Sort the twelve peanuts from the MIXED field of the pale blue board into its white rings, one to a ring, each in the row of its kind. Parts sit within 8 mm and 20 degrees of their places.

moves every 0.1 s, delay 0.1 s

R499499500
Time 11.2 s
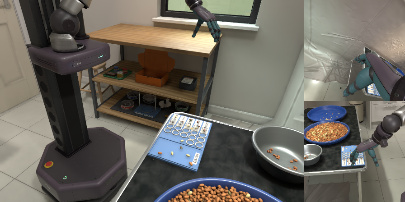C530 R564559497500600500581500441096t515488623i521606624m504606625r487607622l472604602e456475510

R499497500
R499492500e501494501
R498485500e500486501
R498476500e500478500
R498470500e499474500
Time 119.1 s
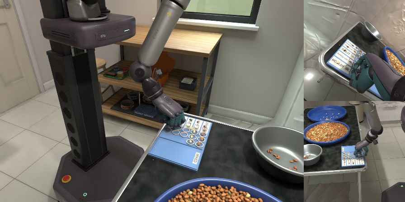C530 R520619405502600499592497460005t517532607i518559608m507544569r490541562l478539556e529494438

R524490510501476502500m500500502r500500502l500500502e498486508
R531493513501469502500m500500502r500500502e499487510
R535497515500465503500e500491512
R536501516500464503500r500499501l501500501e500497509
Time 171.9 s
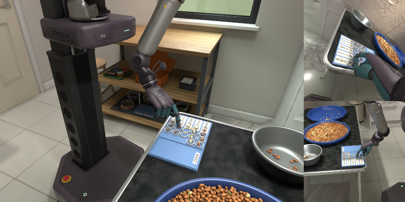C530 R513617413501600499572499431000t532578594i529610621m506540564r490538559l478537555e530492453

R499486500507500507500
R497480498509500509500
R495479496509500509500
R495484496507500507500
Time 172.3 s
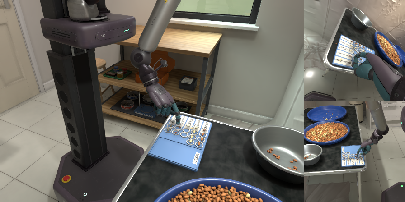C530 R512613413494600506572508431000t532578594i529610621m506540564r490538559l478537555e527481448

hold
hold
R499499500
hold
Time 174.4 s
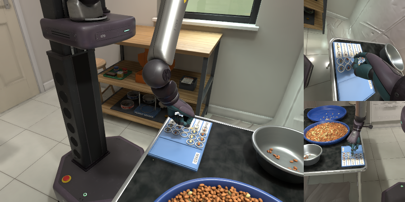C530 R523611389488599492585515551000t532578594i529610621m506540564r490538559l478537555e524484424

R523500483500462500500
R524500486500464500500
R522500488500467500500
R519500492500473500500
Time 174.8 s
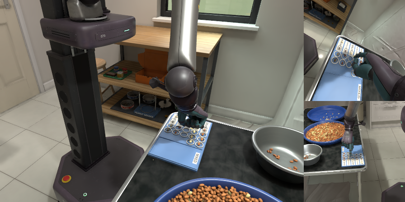C530 R530611384491599488560515578000t532578594i529610621m506540564r490538559l478537555e525489423

R515502494500479500500
R509501497500487500500
R504501498
hold
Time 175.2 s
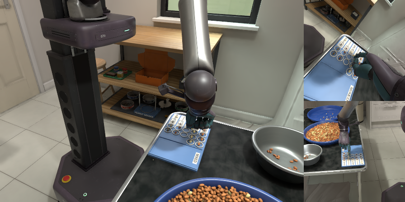C530 R535612383494599487541515590000t532578594i529610621m506540564r490538559l478537555e526493423

hold
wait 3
R497502502
R495505503
R495506503
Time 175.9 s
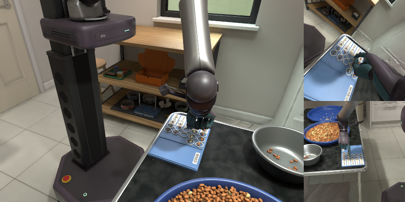C530 R535612383494599487540515590000t532578594i529610621m506540564r490538559l478537555e526494423

R496506502
R498505501
R498505501
R499503501
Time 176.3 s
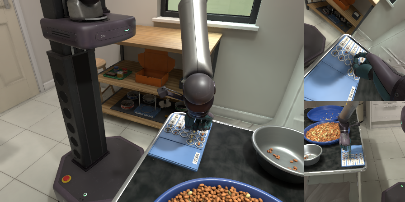C530 R534614383494599487540515590000t532578594i529610621m506540564r490538559l478537555e526495423

R499502501501500499500
R500503502505500498500
R500506502509500496500
R501507503509500496500
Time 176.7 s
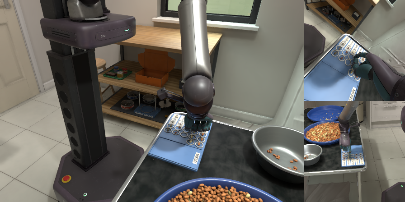C530 R534615384495599488540513591000t532578594i529610621m506540564r490538559l478537555e525496422

R501505504
R502503506
R502501507
R502500507
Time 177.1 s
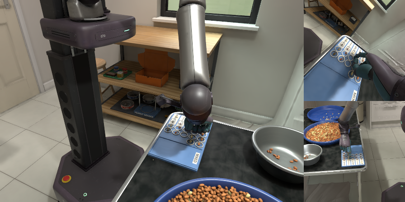C530 R535617385498600496541505591000t532578594i529610621m506540564r490538559l478537555e524498418

R502500507
R502499507
R502499507
R502499507
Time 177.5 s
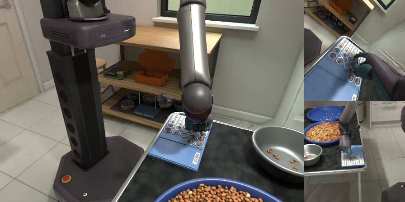C530 R536617388498600496541505591000t532578594i529610621m506540564r490538559l478537555e525498420

R502500506
R502500506
R501499506
R501499507
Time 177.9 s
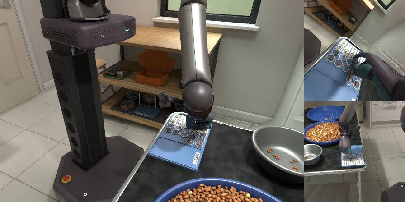C530 R537617390498600496541505591000t532578594i529610621m506540564r490538559l478537555e525497421

R502499507
R502499507
R502499506
R502499506
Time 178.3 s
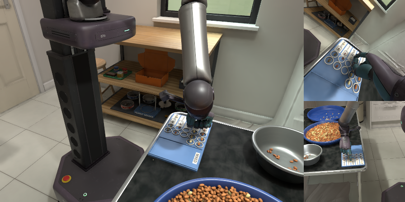C530 R538617392498600496541505591000t532578594i529610621m506540564r490538559l478537555e526497422

R502499506
hold
R500498502
R499493500499500500500
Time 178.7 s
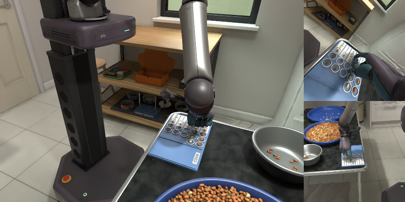C530 R539617394498600496541505591000t532578594i529610621m506540564r490538559l478537555e526496424

R499486498497500501500
R500481498493500503500
R502480497491500504500
R503485498
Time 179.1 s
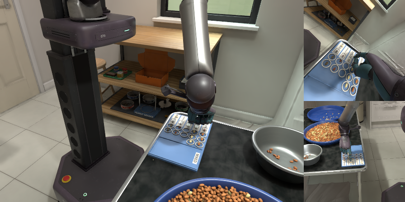C530 R539613393496600491541510591000t532578594i529610621m506540564r490538559l478537555e527491428

R501491499
hold
hold
hold
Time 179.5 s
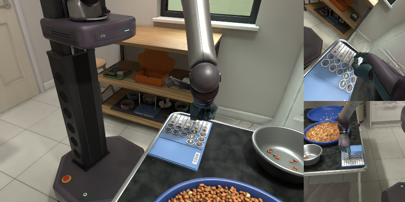C530 R539610393494599487540514590000t532578594i529610621m506540564r490538559l478537555e527489430

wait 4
R498500500
hold
hold
R494500501500507500500
R489500503500515500500
R483501505500525500500
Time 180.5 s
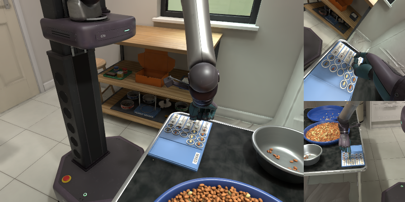C530 R538610393493599487546514588000t532578594i529610621m506540564r490538559l478537555e527489430

R480501507500531500500
R478501510500535500500e497486502
R478500512500537500500
R478500513500538500500
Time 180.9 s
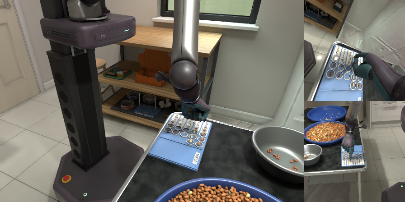C530 R531611396489599491575514564000t532578594i529610621m506540564r490538559l478537555e526484430

R480500514500536500500
R483501513500531500500
R487502511500523500500
R492501507500514500500
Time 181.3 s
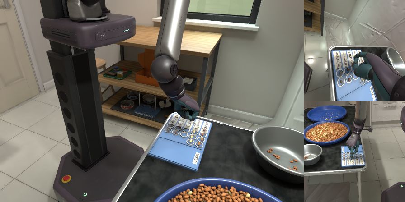C530 R526611401486599495593514533000t532578594i529610621m506540564r490538559l478537555e525480431

R496500503500507500500
hold
hold
R499500500
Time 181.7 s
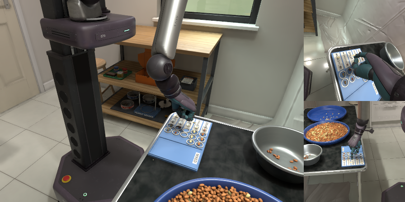C530 R525612402486599496595515527000t532578594i529610621m506540564r490538559l478537555e524480431

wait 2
R500503503
R501506505
R501509505
R500509503
R499508501
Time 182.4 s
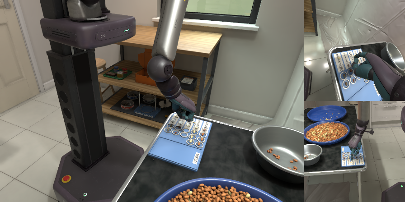C530 R526614403486599496595515527000t532578594i529610621m506540564r490538559l478537555e525482431

R499506500
R500504500
hold
R501502501501500497500
